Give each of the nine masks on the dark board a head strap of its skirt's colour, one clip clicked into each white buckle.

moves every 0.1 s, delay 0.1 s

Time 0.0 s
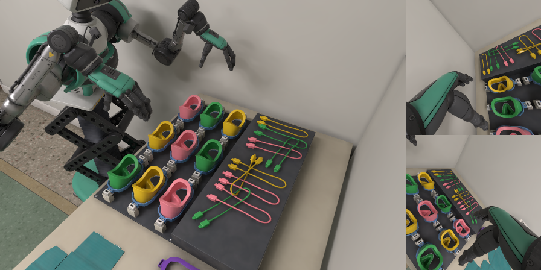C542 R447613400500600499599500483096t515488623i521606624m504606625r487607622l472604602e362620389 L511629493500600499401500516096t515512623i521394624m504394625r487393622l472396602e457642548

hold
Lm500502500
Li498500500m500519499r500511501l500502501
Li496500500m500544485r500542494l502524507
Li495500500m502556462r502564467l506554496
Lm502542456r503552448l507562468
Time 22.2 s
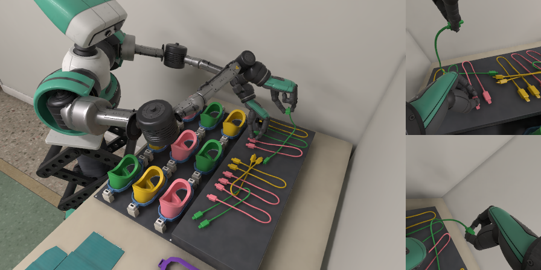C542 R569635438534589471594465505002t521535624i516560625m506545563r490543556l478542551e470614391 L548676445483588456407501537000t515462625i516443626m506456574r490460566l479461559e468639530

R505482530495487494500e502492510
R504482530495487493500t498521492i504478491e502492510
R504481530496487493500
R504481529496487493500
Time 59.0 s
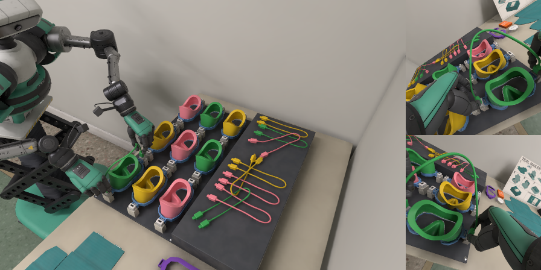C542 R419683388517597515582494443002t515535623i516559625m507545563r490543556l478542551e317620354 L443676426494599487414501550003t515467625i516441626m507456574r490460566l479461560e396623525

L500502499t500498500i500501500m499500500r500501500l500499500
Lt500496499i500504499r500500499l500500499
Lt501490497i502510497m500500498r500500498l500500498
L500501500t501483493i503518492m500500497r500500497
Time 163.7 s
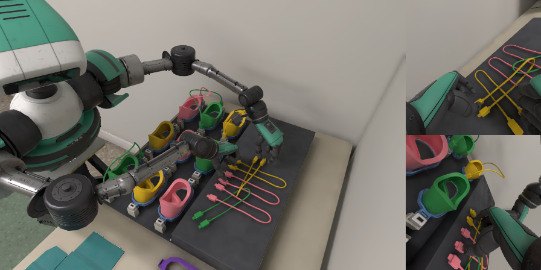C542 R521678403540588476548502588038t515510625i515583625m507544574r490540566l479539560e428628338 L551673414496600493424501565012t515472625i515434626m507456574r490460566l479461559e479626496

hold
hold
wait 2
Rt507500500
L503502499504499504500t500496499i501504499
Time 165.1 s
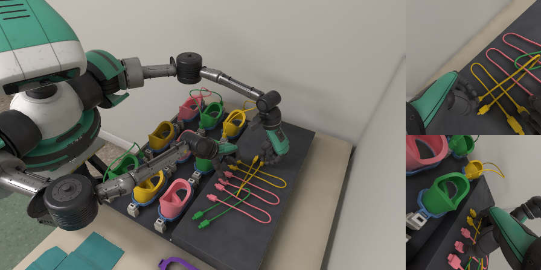C542 R521678403540588476548502588038t515510624i515584626m507544574r490540566l479539560e428628338 L553677414473596511426472561003t515466623i516440624m506456574r490460566l478461559e486626480

Rt506500500i500500499 L497502503t500503501
L496503504
L497503503
Ri501500500 L498503502
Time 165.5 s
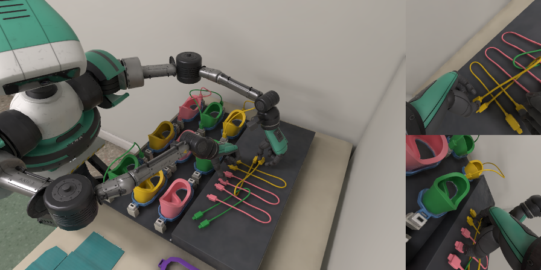C542 R521678403540588476548502588039t515510624i515584625m507544574r490540566l479539560e428628338 L551678415473596511425472561008t515470625i515438625m506456574r490460566l478461559e485626482

Rt506500501
hold
Lt500499500
Lt500498500
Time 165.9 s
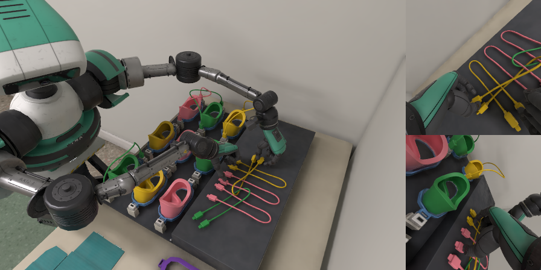C542 R521678403540588476548502588039t515510624i515584625m507544574r490540566l479539560e428628338 L551678415473596511425472560009t515471625i515438625m506456574r490460566l478461559e485626482

hold
hold
Lt500497499i500501500
Lt500498499i501504500
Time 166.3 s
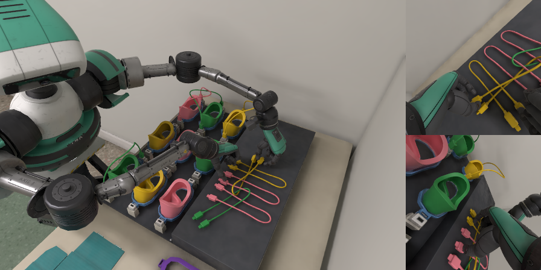C542 R521678403540588476548502588039t515510625i515584625m507544574r490540566l479539560e428628338 L551678415473596511425472560009t515470625i515438625m506456574r490460566l478461559e485626482

hold
Ri499499500 Li501504500
Lt499500500i500504500
Li500504500
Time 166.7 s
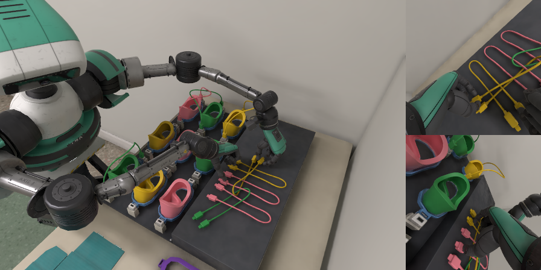C542 R521678403540588476548502588038t515510625i515584625m507544574r490540566l479539560e428628338 L551678415473596511425472560006t515470624i516442625m506456574r490460566l478461559e485626482

Ri500499501 Li500503500
Lt501495499i500502499m500500499r500500499
Rt506500500 L501501500t501492498i500503498m500500497r500500497l501500498
Ri501500500 L502501499499500499500t501491498i501505498
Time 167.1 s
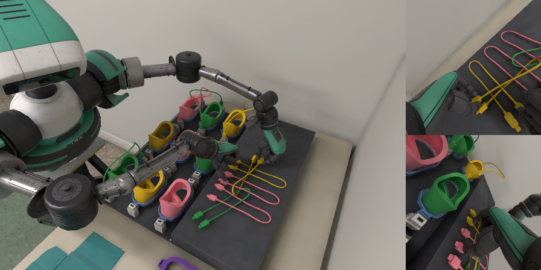C542 R521678403540588476548502588038t515510625i514583626m507544574r490540566l479539560e428628338 L551678415473596511425472561005t515470624i516444625m506456574r490460566l478461559e485626482

L504500498498500498500t501493499m500500497r500500497l501500497
L506501496497500497500m500500497r500500497
L507502496497499496500m500500497l500500498e499498503
L507504496495499493500m500500497r500499497l500499498
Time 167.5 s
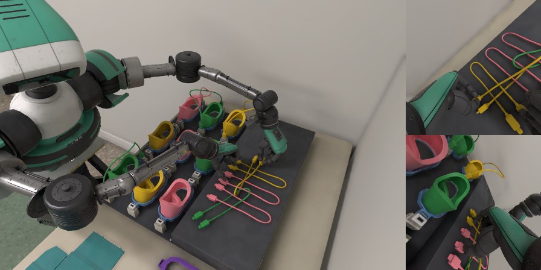C542 R521678403540588476548502588038t515510624i515583626m507544574r490540566l479539560e428628338 L552677414476597508425476561000t516464623i517448624m506456570r490460562l479461556e485626483

L505506498492499489500i500502500m500500497
L503508499491499488500i500501500
Ri500500499 L501511501491499489500r499499499l500499499
L500514501493499492500t500493498
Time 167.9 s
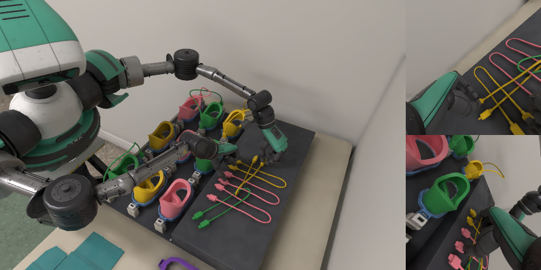C542 R520678403540588476548502588038t515510624i515583626m507544574r490540566l479539560e428628338 L554676413490599498421493561001t516469625i517449624m507456567r490459560l479460554e482627491

L500516500495500494500
Ri501501500 L501517499
hold
hold
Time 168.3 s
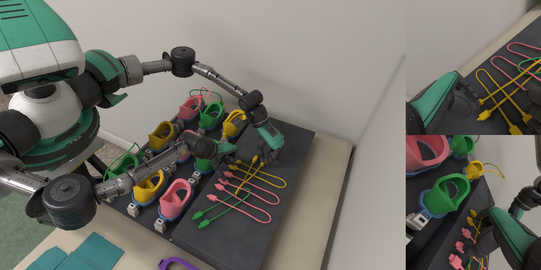C542 R520678403541588476548502588038t515510624i515584625m507544574r490540566l479539560e428629338 L553676413497600492421503561001t515468624i517450624m507456566r490458559l478459554e480627494

hold
Ri500500501
hold
hold
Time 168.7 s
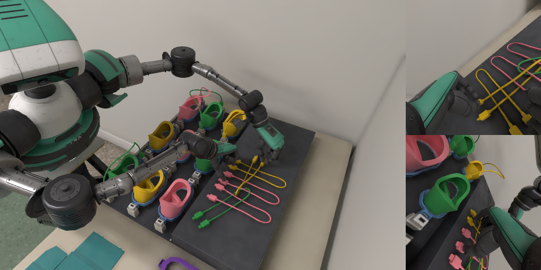C542 R520678403540588476548502588039t515510624i516584625m507544574r490540566l479539560e428629338 L553676413497600492421502561001t515468624i517450624m507456566r490458559l478459554e480627494

Ri499500500
Lt501493499
hold
hold
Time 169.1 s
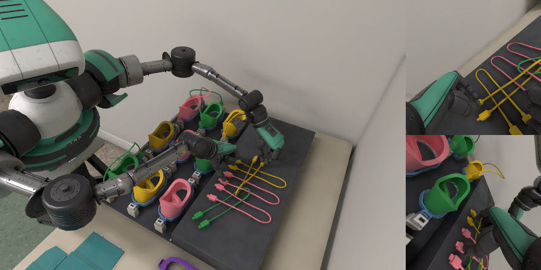C542 R520678403541588476548502588039t515510624i515584626m507544574r490540566l479539560e428629338 L554676413497600492421502561001t515469624i517450624m507456566r490458559l478459554e480627494

hold
Rt506499500
hold
Ri501499499
hold
Rt506500500
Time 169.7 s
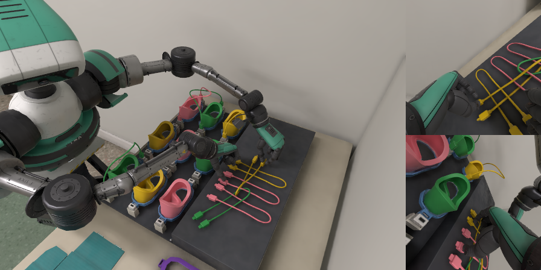C542 R520678403540588476548502588038t515510624i515583625m507544574r490540566l479539560e428629338 L554676413497600492421502561001t514469624i517450624m507456566r490458559l478459554e480627494

hold
hold
Ri500500501
hold
hold
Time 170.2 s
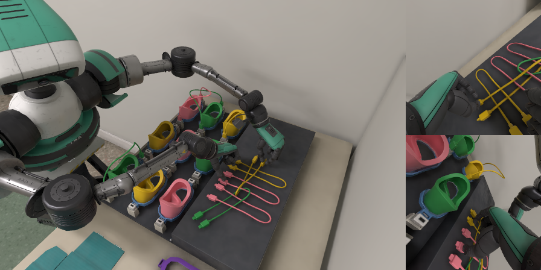C542 R520678403540588476548502588038t515510624i515583625m507544574r490540566l479539560e428629338 L554676413497600492421502561001t514469624i517450624m507456566r490458559l478459554e480627494

Rt505501501
Ri500501500
L503517500
L502512500t501495500i499497501m500500501r500500501l501501501
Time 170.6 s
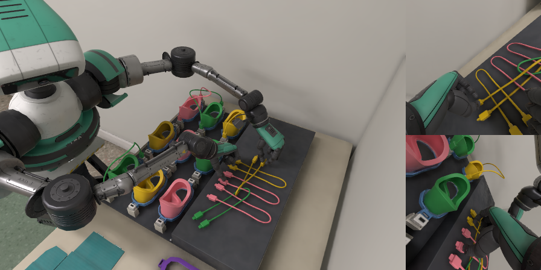C542 R520678403540588476548502588038t515510625i515583626m507544574r490540566l479539560e428629338 L554676413497600492421502561001t514469624i517450624m507456566r490458559l478459554e480627494

L501506500500500500500t501500500i499490502m500499503r500500503l500500502
L500500501t500504501i498486502m500499505r500500504l501502504
L498495503i499488501r500500504
L496492504500500500500t501505500i499493500r500500502l501501503
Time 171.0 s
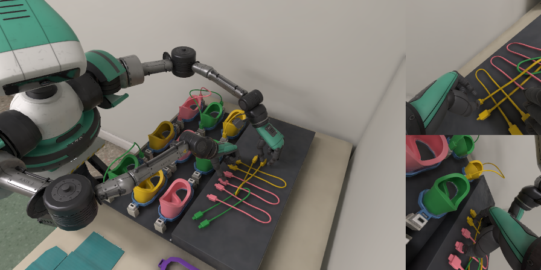C542 R520678403540589476548502588039t516509625i515584626m507544574r490540566l479539560e428628338 L553675414497600493421502561009t515470625i516437626m507455571r490459563l479461557e479627495

L496492505501500501500m500500502r500500502l500500502
Lt500501500
Rt503502500 L500500501l500500501
Lm500501501r500501501
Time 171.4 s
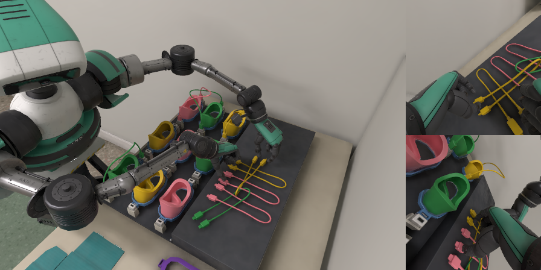C542 R520678403540588476548502588039t516509625i515584626m507544574r490540566l479539560e428628338 L552673415496600493421501561013t515473624i515435625m507455573r490459565l479461559e479626496

hold
Lr500501501
Rt503502500 L501501500m500501501
Rt502503500
L502502500
L502503500
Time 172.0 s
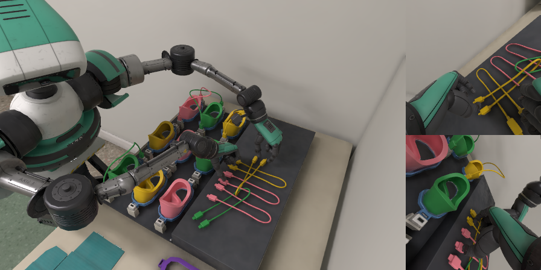C542 R520678403540589476548502588039t516509624i515584626m507544574r490540566l479539560e428628338 L551673415496600494421501561012t515473625i515435625m507456574r490460566l479461559e479626496

Ri500499499
hold
hold
hold
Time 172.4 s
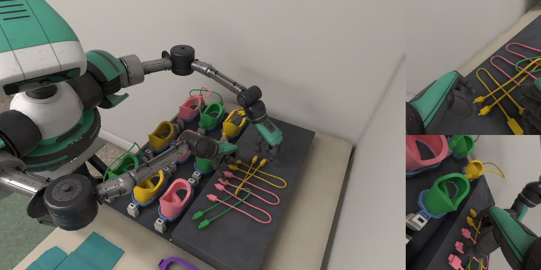C542 R520678403540589476548502587039t516509624i515583625m507544574r490540566l479539560e428628338 L552674415496600494421501561012t515473625i515435625m507457575r490460566l479461559e479626496

Rt503504500 L502505499500503501500
Ri500500501 L504509498500506501500
L504511497501506501500
L504511497501505501500
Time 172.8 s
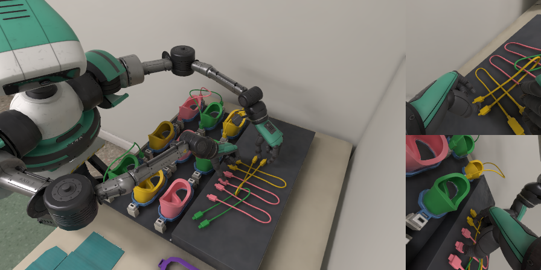C542 R520678403540589476548502587039t516510624i515583625m507544574r490540566l479539560e428628338 L552676415495600494424500565012t515473625i515435625m507457575r490460566l479461559e479627495

Ri500501500 L504510497
Rt503504500 L506509497
L507506494500502500500
Rt503505500 L509504491500505500500
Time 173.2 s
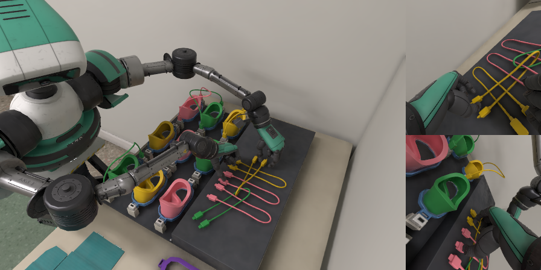C542 R520678403540589476548502587039t516510624i515583625m507544574r490540566l479539560e428628338 L554679414494600495426499568012t515473625i515435625m507457575r490460566l479461559e481628492

Rt503505501 L511502489500508500500
L512502487500510500500e507500481
L512502487500511500500
L511502487500510500500i499498501
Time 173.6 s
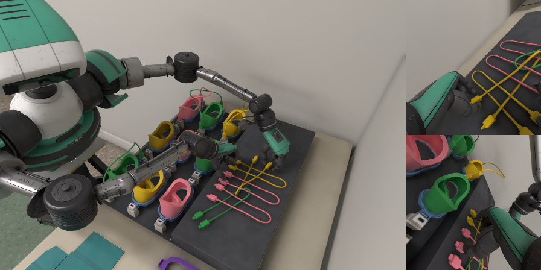C542 R520678403540589476548502587038t516510624i515584625m507544574r490540566l479539560e428628338 L558679409494600496435499576011t515473625i515436625m507457575r490460566l479461559e484629484

Rt503505500 L510502486500510500500
L510502487500510500500
Ri501500501 L507502491500507500500i500498500
L504502497500504500500
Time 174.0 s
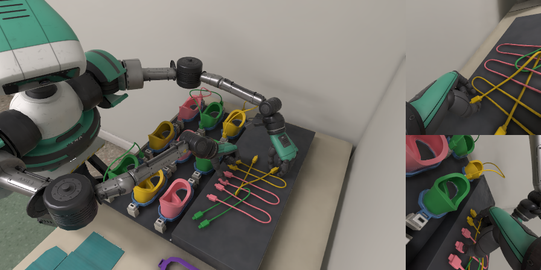C542 R520678403540589476548502587038t516510624i515584625m507544574r490540566l479539560e428628338 L561679404493600496446499584011t515473625i515436626m507457574r490460566l479461559e486630476

Li500497500
hold
Rt503502500
Ri500501499 Li499497501
